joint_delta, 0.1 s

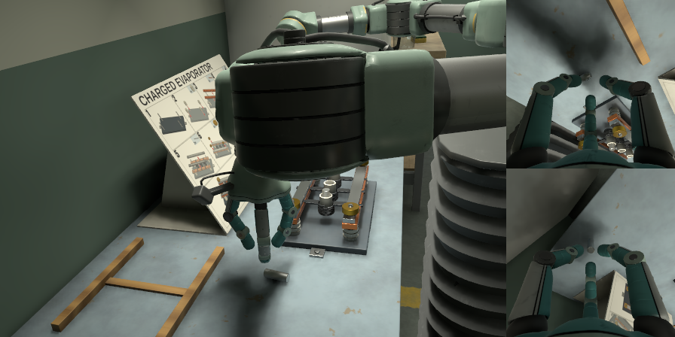R joints 89 56 -92 73 -123 105 61, 548 -450 918, 0 0 -100, -23 97 0, 25, tips 0 -21 147, 18 10 147, -18 10 147. L joints 96 40 -103 111 -118 95 32, 462 181 909, 0 0 -100, 98 -17 0, 32, tips 0 24 146, 21 -12 147, -21 -12 146. Torso joints 350. Base. Camera 272 738 1289, 31 -87 -39, -95 -30 -8

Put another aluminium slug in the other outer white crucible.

R485497504498501485508501t500500500i500500500m500500500 Lt500499499i500500500m501501500 B500500500
